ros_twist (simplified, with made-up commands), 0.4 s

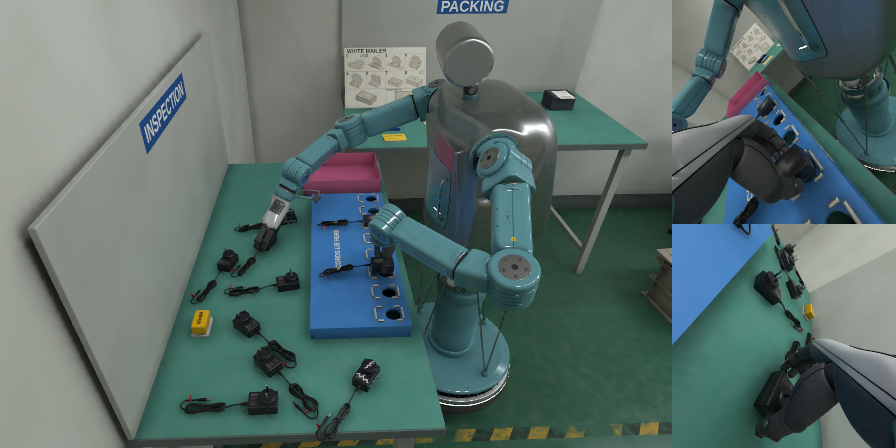R 650 10 24, 30 -17 -94, 49 87 0, 75, tips 15 2 125, 21 92 126, 4 92 126. L 344 217 75, 1 1 -100, 8 100 1, 33, tips 15 -22 124, 22 -70 125, 4 -71 125. Base. Camera 574 1118 838, -9 -82 -57, -99 12 0

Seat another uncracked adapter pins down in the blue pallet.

right_twist: {linear: {x: 0.000, y: 0.000, z: 0.000}, angular: {x: 0.00, y: 0.00, z: 0.00}}
right_gripper: {position: 0.055}
right_thumb: {thumb_x: 0.000, thumb_y: 0.027, thumb_z: 0.000}
right_index: {index_x: 0.000, index_y: -0.028, index_z: 0.000}
right_middle: {middle_x: 0.000, middle_y: -0.032, middle_z: 0.000}
left_twist: {linear: {x: 0.000, y: -0.001, z: -0.008}, angular: {x: 0.00, y: 0.00, z: 0.00}}
left_gripper: {position: 0.018}
left_thumb: {thumb_x: 0.000, thumb_y: 0.000, thumb_z: 0.000}
left_index: {index_x: 0.000, index_y: 0.000, index_z: 0.000}
left_middle: {middle_x: 0.000, middle_y: 0.000, middle_z: 0.000}
cmd_vel: {linear: {x: 0.000, y: 0.000}, angular: {z: 0.000}}
